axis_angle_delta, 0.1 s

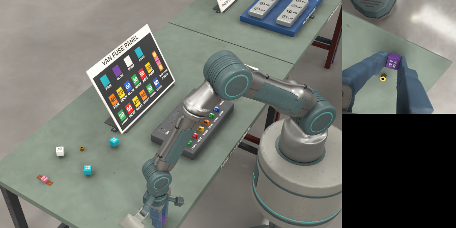R 460 335 27, 0 0 -100, 18 98 0, 27. Base. Camera 192 1211 1346, 18 -72 -67, -97 -25 0

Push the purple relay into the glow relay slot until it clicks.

position: 0.0 0.1 0.0; rotation: 0.43 -0.75 -0.49 0.1; gripper: 0.0
base: 0.0 0.0 0.0
